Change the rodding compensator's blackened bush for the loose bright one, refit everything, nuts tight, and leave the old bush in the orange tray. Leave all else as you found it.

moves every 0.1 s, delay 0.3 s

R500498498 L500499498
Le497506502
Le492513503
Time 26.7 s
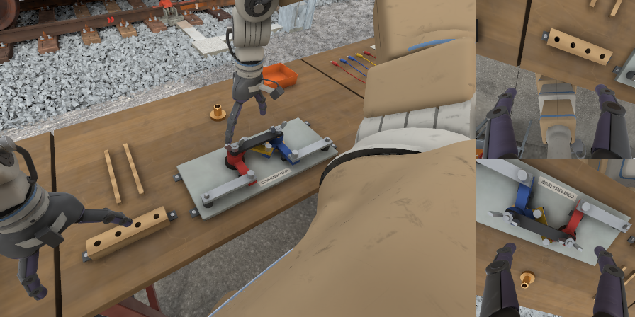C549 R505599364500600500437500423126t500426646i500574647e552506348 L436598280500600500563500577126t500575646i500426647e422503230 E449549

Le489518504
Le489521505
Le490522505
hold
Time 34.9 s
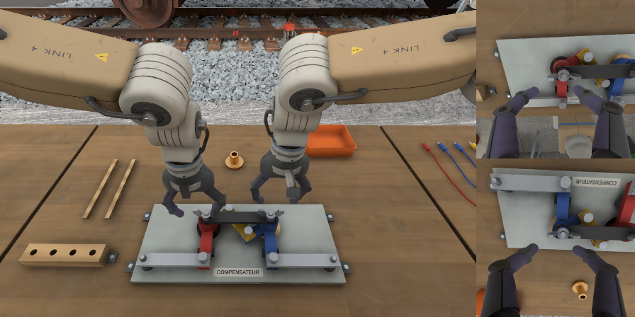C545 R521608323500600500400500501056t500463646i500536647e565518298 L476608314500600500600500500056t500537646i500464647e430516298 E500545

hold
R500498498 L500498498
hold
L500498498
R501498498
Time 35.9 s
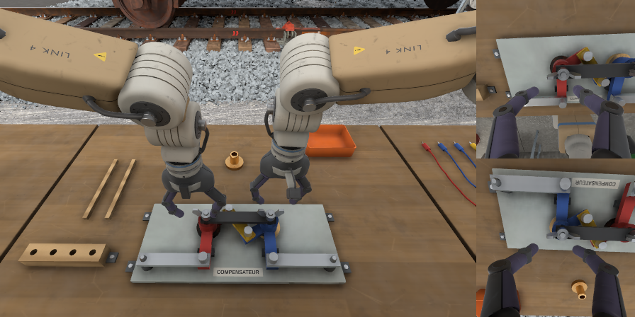C545 R521608323500600500400500500056t500463646i500536647e565518298 L476608314500600500600500500056t500537646i500464647e430515298 E500545

R496505481 L505505517
R506500472 L494500525
R522499467 L478498528
R533498486 L466498511501500500500
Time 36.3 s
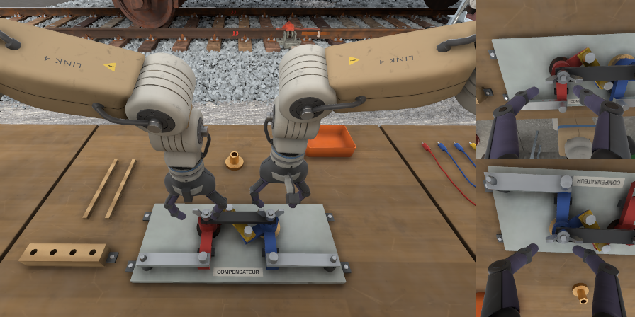C545 R521612322500600500400500500056t500463646i500536647e565520299 L477612315500600499600500500056t500537646i500464647e431518299 E500545

R536498512 L464498486t500498500
R517498532i500496500 L482499466t500496500
R493498539500500499500i500495500e475501502 L507499459
R471498522i500495500 L529498475t500497500
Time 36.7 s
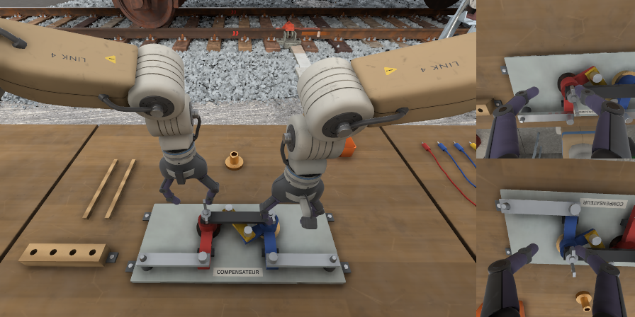C545 R529612313499600500400499500060t500463646i500539647e578520298 L468612324500600500600500500059t500540646i500464647e423518298 E500545

R461498498 L540498501
R472499473 L528498525
R496499459i500505500 L505498537t500504501
R522499469i500505500 L478498528t500504501
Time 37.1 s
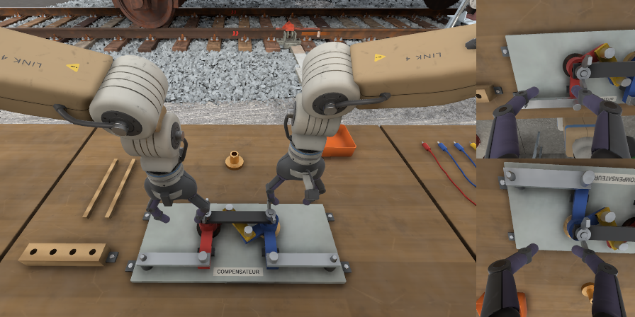C545 R528611325500600499400500500052t500463646i500532646e571520299 L470611313500600501600500500053t500533646i500464647e424517298 E500545

R538498490i500503500 L461498507t500502500
R532498516e524497498 L466498481e465493496
R514498536 L484499461e476493496
R487498534i500496500 L512499463t500497499
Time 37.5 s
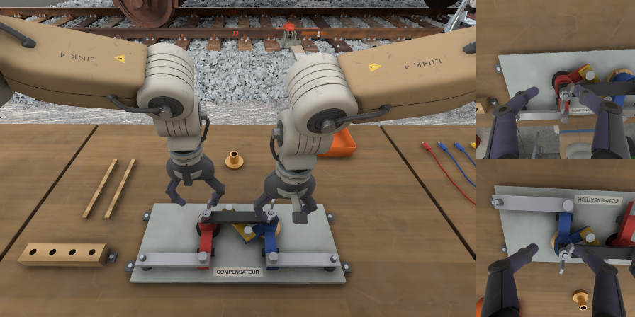C545 R526611313500600501400500500059t500463646i500538647e576520299 L471611324500600500600500499058t500539647i500464647e426518299 E500545

R465498519i500495499 L534499479t500497500
R463499491 L537498507
R476499467 L525498530t500502500
R503499461i500504501 L498498535t500503500
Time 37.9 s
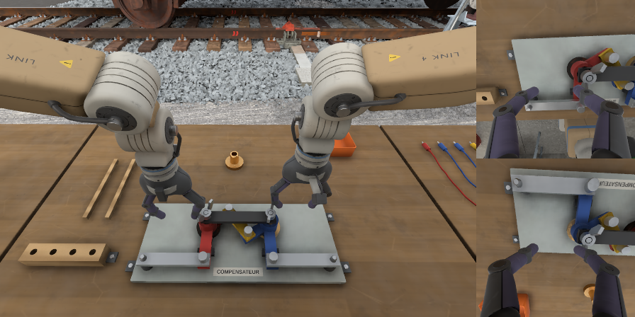C545 R529611324500600499400500500054t500463646i500534646e569520299 L469611313500600501600500500054t500535646i500464647e426516298 E500545

R528499470i500505501 L472498526t500503500
R536498496 L462498501t500501500
R530498523e518499498 L468499475
R507498535i500497500e491500501 L492499462t500497500
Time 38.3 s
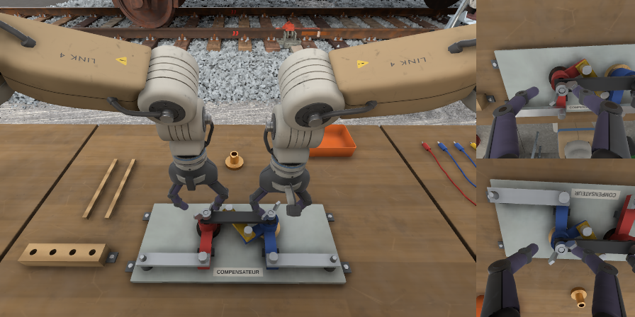C545 R523611313500600501400500500057t500463646i500537646e573520299 L474611323500600499600500499057t500538646i500464647e430518298 E500545

R481498534i500496500e467502503 L518498463t500496500
R466498512i500496500 L535498486t500498500
R464499486 L538499513
R482500466 L518499532t500502500
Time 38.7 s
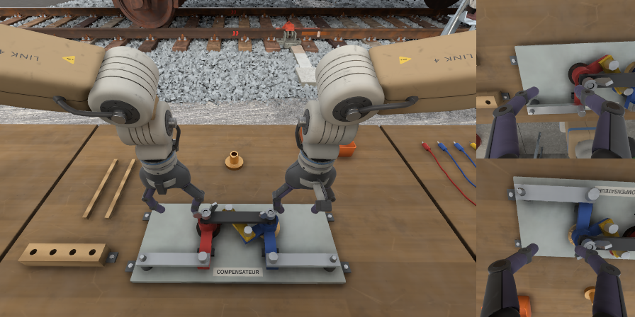C545 R532611320500600500400500500059t500463646i500539647e577520299 L465611317500600501600500500057t500538646i500464647e420516298 E500545

R509499460 L491498537
R530498477i500503500 L470497520t500503501
R539498502 L460498495
R525498525 L473499472e468493496
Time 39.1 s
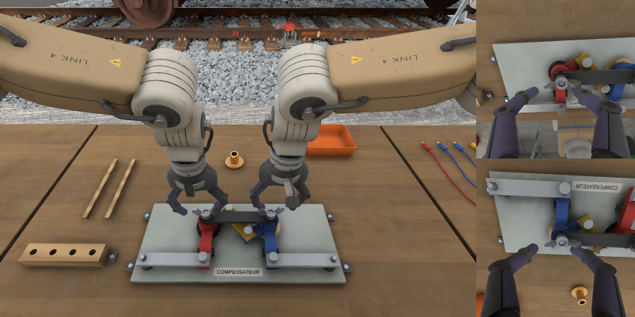C545 R521610318500600500400500500053t500463646i500533646e567520299 L477611319500600499600500499054t500534646i500464647e432517298 E500545

R502498538 L497499459t500496500
R478498527i500496500 L522498470t500496499
R464499506i500496500e461502502 L537498492
R467499486e473500500 L533499513
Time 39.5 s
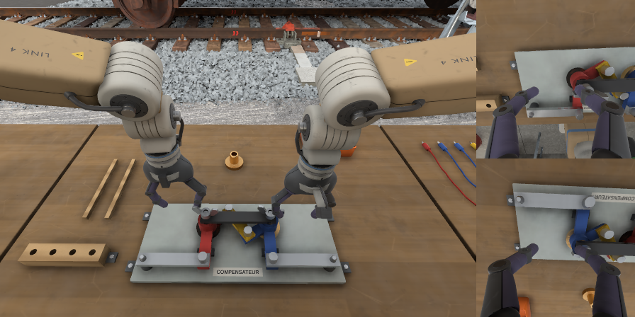C545 R532610319500600500400500500059t500463646i500539647e576520299 L465610318500600501600500500058t500539647i500464647e421515297 E500545

R481499476i500504501e490498499 L519499522t500503500
R495499474i500505501 L505498523t500504500
R504499479 L496498517
R508499485i500502500e511495499 L491499512
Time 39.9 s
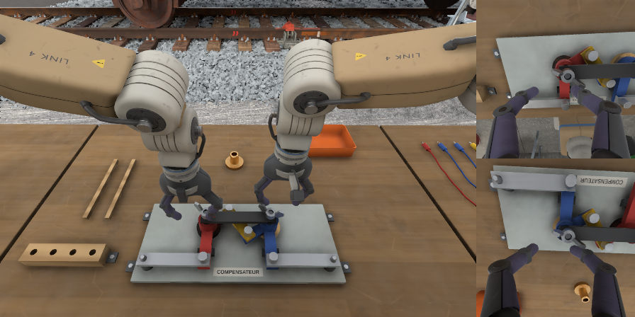C545 R521610321500600500400500500052t500463646i500531646e566520299 L477610316500600500600500500053t500533646i500464647e432517298 E500545

R509499490e508492498 L491499507
R500502500500503500500e497497499 L500503497500503500500
R489508511500506500500 L511508487500506500500
R485509514500506500500 L514509484501506500500
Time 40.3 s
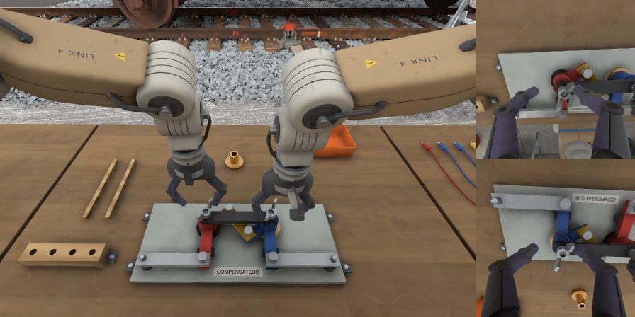C545 R522610313500600500400500500056t500463646i500536647e570518298 L475610324500600500600500500056t500537646i500464647e432517298 E500545

R488506511500505500500 L511506487501505500500
R493502505 L506502491
hold
hold
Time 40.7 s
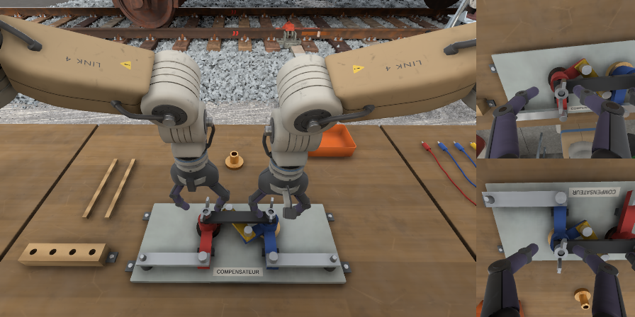C545 R519613317500600500400500507056t500463646i500536647e563521299 L479613320500600500600500493056t500537646i500464647e435518298 E500545

hold
Rt500504500i500496500 Lt500497501i500504500
Rt500512500i500488500 L500499499t500488501i500512500
Rt500512500i500488500 Li500512500
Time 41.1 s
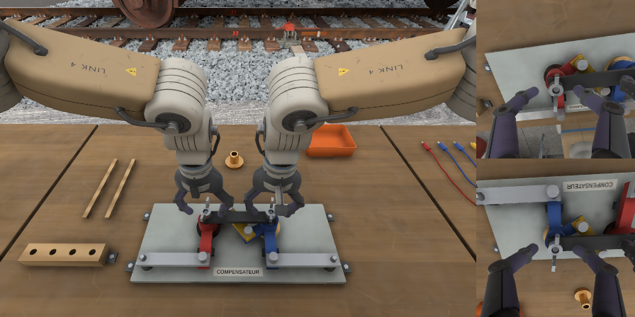C545 R517613318500600500400500509056t500463646i500536647e563521299 L480613318500600500600500491056t500537646i500464647e435519299 E500545

Rt500513500i500487500 Lt500488500i500512500
Rt500513500i500487500 Lt500487500i500513500
Rt500504499i500496499 Lt500495499i500504499
Rt500508497i500487496 Lt500491497i500513496
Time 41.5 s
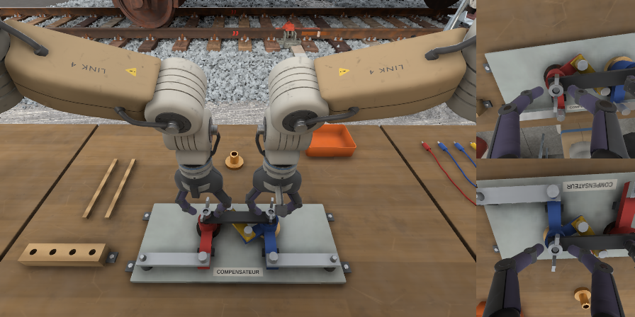C545 R517613318500600500400500509033t500476646i500525647e563521299 L480614318500600500600500491033t500525646i500475647e435519299 E500545

R500499499t500515493i500477489 Lt500484493i500523490
R500498499t500523489i500467483 L500498499t500477489i500533483
R500493499i500469484 L500492499i500531484
R500485499t500522490 L499485499t500477489i500531484
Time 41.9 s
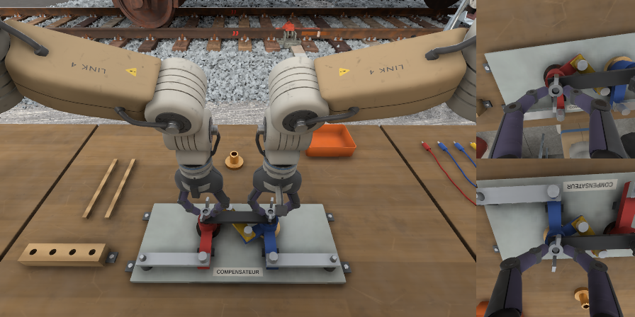C545 R517614318500600500400500509020t500482645i500518646e563521299 L480614318500600500600500491020t500519646i500482646e435519299 E500545

R503480502 L494479501
R508478508 L486478503t500478490
R517490519 L470484509
R526506531 L454493514
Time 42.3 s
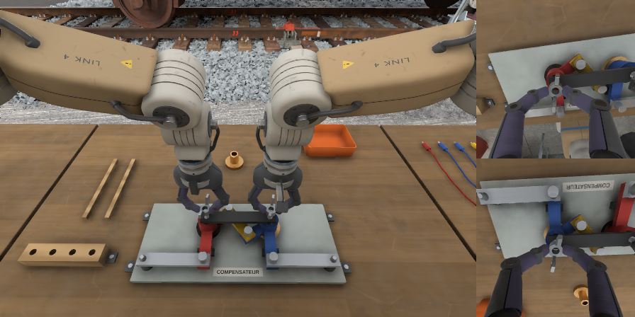C545 R518609319500600500400500509017t500483645i500517645e564518298 L479609319500600500600500491017t500517645i500484646e434515298 E500545

R525526530 L443503518
R519540522 L441511519
R510543510 L451524514
R504539502 L465538509
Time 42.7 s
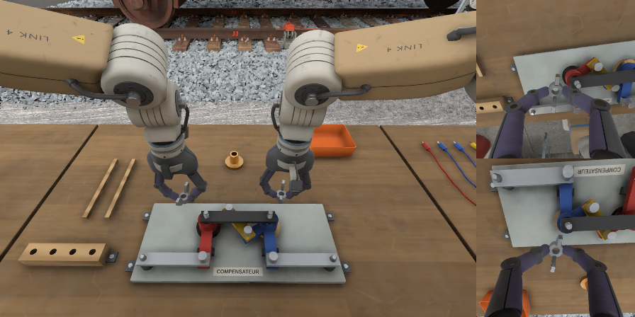C545 R527611330500600500400500509017t500483645i500517645e567520299 L462606325500600500600500491017t500517645i500484646e420513296 E500545

R501528499 L482544504
R501518498 L494540501
R501509498 L500530499
L501519498
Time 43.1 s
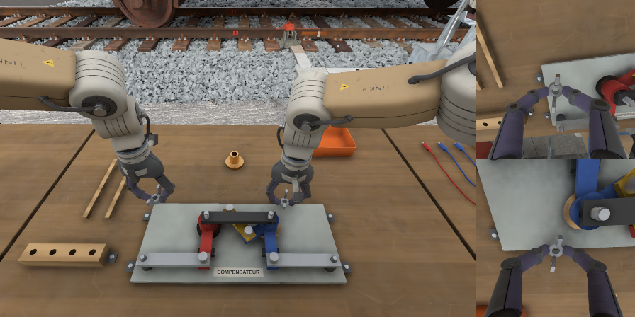C546 R529626333500600500400500509017t500483645i500517645e567530301 L447618329500600500600500491017t500517645i500484646e412519297 E500545

L501508499e500511502
Re495497499
hold
hold
